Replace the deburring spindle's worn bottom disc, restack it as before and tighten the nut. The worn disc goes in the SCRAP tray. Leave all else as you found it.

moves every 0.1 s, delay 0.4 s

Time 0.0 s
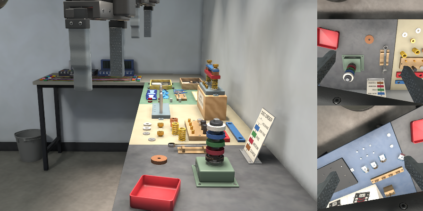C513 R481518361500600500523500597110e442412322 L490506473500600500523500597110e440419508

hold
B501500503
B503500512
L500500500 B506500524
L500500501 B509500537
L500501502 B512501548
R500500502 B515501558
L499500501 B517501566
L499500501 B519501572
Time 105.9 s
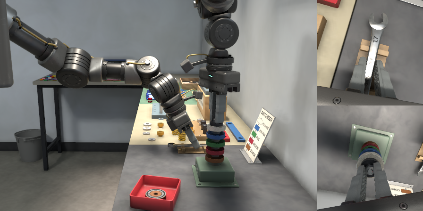C513 R538558448500600500457500590014e525471391 L532592495550587502504500400015e435531504

R500475496500492500500e500473495 L487455476
R501476492500484500540e502475491 L482461466500498500500
R503481487500473500540e504478488 L478471458500498500500e510492497
R505486484500465500540e505480485 L477477454500497500500e515476505
R505488481500459500540 L475482452500497501500e521457513
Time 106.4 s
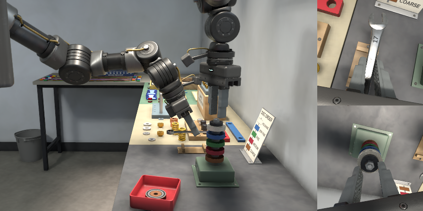C513 R538552448500600500454500589027e525465390 L530576490550587503505500400015e436528505

R505487481500457500530 L474483451500497501500e527444512
R505487481500456500500 L473484451500497501500e532437503
R506487481500457500500 L472484451e535436491
R505488482500458500500 L472484452499497502500e537436479
R505489483500462500500 L473484453499497502500e537437466
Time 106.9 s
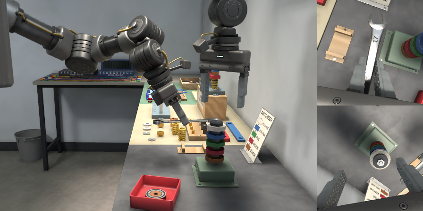C513 R540544440500600501412500547098e527454383 L518564468551586505510500401015e444514508

R503491487499470500500 L476485457500497501500e533446461
R502493491500480500500 L480488464e525453460
R501496496500489500500 L490492475500498501500e517469470
L501496486e510479481
L514502499e504485493
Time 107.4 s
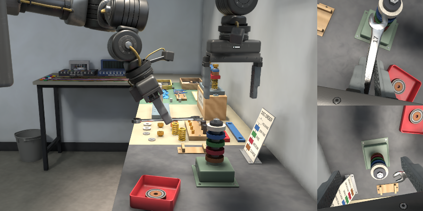C513 R542538432499600500402500482100e528445375 L505557444550587507515500401015e461485497

L524505509e501482500
L525506513e499484503
L521503511500500499500e499485501
L512503506e500492499
hold
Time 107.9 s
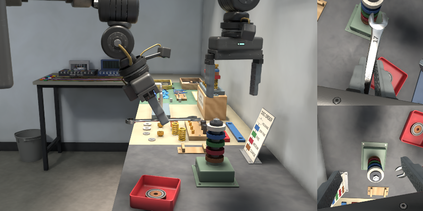C513 R543538431499600500404499473100e528444374 L508556439548587509517500401015e466473488

hold
hold
hold
L504502500500498500500
L508503500500496500500
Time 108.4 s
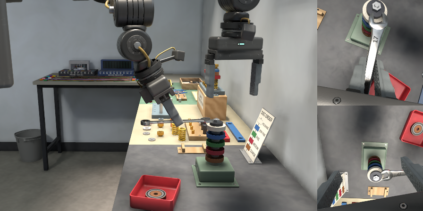C513 R543537431499600500404499473100e528444374 L513557442549587509517500401015e465469488

L510503502500496500500
L510501504
L509500505
L508499505
L505499503
hold
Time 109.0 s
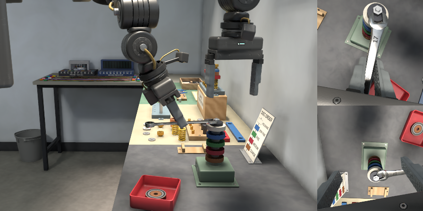C513 R543538431499600500404499473100e528444374 L517558442548587511521500402015e466471487

hold
hold
hold
hold
L499501503500505500500
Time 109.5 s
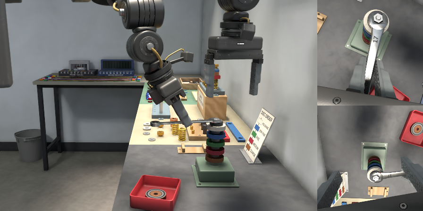C513 R543538431499600500404499473100e528444374 L519558444549587511521500402015e466471487

L498502507500511500500
L498503511500516500500
L498503513500518500500
L499503515500519500500
L499502515500519501500
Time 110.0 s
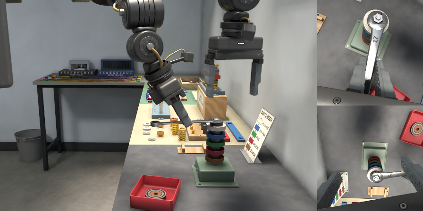C513 R543537430499600500404500473100e528444374 L519558444549587508516500401015e465471490

L500502514500517501500
L500502513501515501500
L500502510501510501500
hold
hold
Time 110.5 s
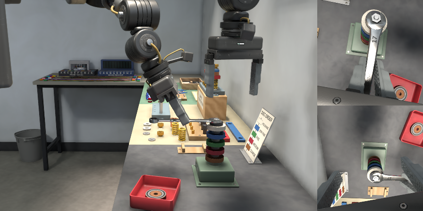C513 R543537430499600500404500473100e528444374 L519558449550586494489499401015e458472503

L500500502501497501500
L498499498501492501500
L493499496501492501500
L488499496
L483498497
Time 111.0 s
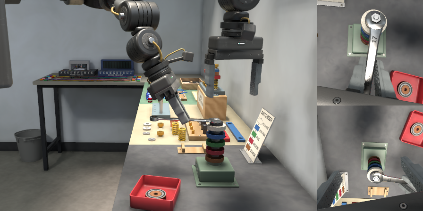C513 R543537430499600500404500473100e528444374 L519558450550586491483499401015e456472505

L481497498
L479494498e499492502
L479492498e497488503
L488495505500499500500
L498502514500498500500
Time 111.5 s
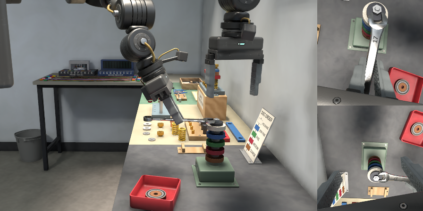C513 R543537431499600500404500473100e528444375 L513558449550587496490500400014e457471503

L511509528500497500500
L518514537500497500500
L523518544500497500500
L525518547500496500500
L526518547500496500500
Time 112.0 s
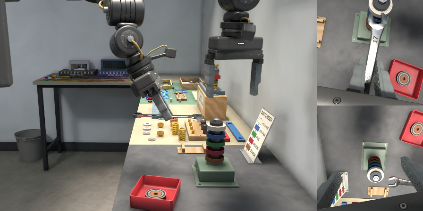C513 R543537431499600500404500473100e528444374 L509557453550587497493500400014e455469507

L526518547500496499500e491513510
L525519547500496499500
L525519546500496499500
L522523541500497500500
L518526532500497500500
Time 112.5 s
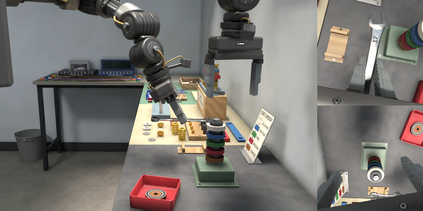C513 R543537431499600500404500473100e528444374 L522567476549587500499500400014e449477515

L511532518
L505537508
L501533501
L500524500
L500516499
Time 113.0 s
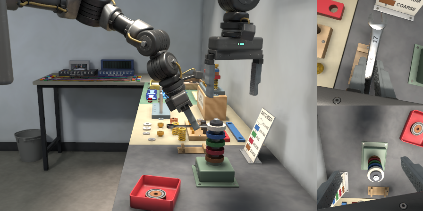C513 R543538431499600500404500473100e528444375 L532579494549587502504500400014e449487514

L499513498500500500520
hold
hold
L500500501
hold
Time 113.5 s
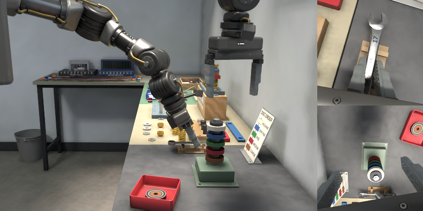C513 R543537431499600500404500473100e528444375 L532591495549587502504500400015e449496511

hold
hold
R500500500500500500510 L500490499
L499479499
L496465500
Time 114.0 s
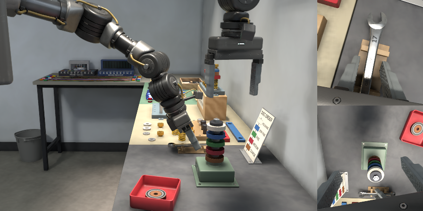C513 R543537431499600500404500473100e528444375 L532592495549587502504500400034e449496510

L491458500e493466516
L487453500
L484456499500500500540
L485464499500500500540
L489475499500500500540
L494487500500500500540
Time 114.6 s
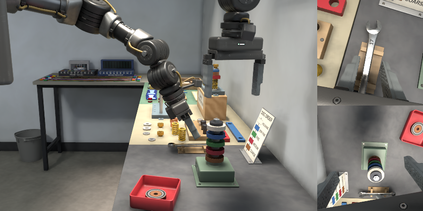C513 R543538431499600500404499473110e528444375 L530578495550587502504500400034e447484517

L498495500500500500540
L500500500500500501540
L500500500500500501528
L500500500
hold
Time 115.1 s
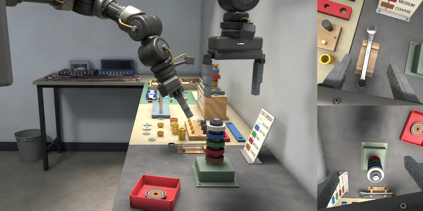C513 R543537431499600500404500473110e528444375 L525565494550587502505500400075e443476521

hold
hold
hold
hold
hold
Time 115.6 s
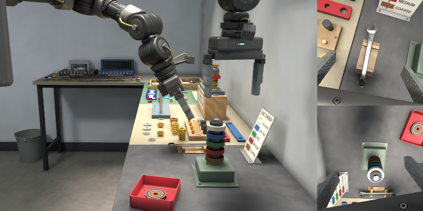C513 R543538431499600500404500473110e528444375 L525564494549587502505500400110e443476521

hold
hold
hold
hold
hold
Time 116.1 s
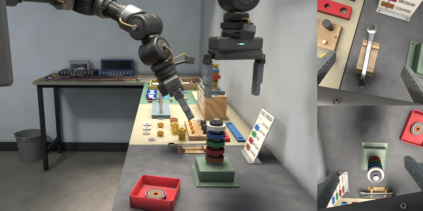C513 R543538431499600500404499473110e528444375 L525565494549587502504500400110e443476521

done
